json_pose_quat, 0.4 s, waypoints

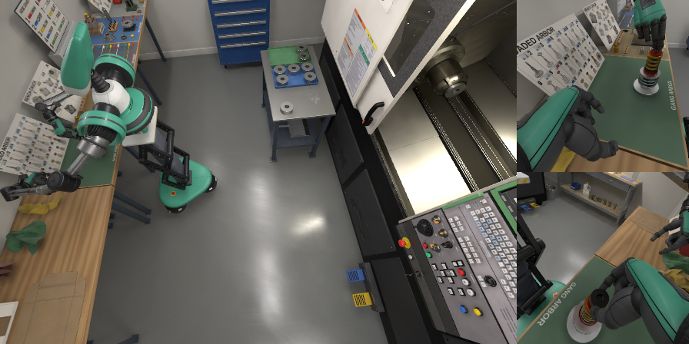R 403 -21 217, -34 -5 -94, -17 99 1, 17, tips 16 24 124, 15 67 125, 6 45 62, -10 43 56, -22 42 51. L 497 273 202, -41 -28 -87, -57 82 1, 35, tips 15 -13 125, 15 -81 125, 7 -44 74, -10 -41 66, -21 -39 60. Base. Camera -684 943 1361, -4 -43 -90, -99 13 -2
{"right": {"position": [0.403, -0.021, 0.217], "rotation": [0.175, 0.083, -0.981, 0.011], "gripper": 0.017, "thumb": [0.016, 0.024, 0.124], "index": [0.015, 0.067, 0.125], "middle": [0.006, 0.045, 0.062], "ring": [-0.010, 0.043, 0.056], "little": [-0.022, 0.042, 0.051]}, "left": {"position": [0.497, 0.273, 0.202], "rotation": [0.247, 0.290, -0.922, 0.073], "gripper": 0.035, "thumb": [0.015, -0.013, 0.125], "index": [0.015, -0.081, 0.125], "middle": [0.007, -0.044, 0.074], "ring": [-0.010, -0.041, 0.066], "little": [-0.021, -0.039, 0.060]}, "base": [0.000, 0.000, 0.000]}

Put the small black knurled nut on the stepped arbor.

{"right": {"position": [0.403, -0.021, 0.213], "gripper": 0.002, "thumb": [0.018, 0.045, 0.118], "index": [0.018, 0.046, 0.119], "middle": [0.006, 0.044, 0.063], "little": [-0.021, 0.041, 0.051]}, "left": {"gripper": 0.034}}
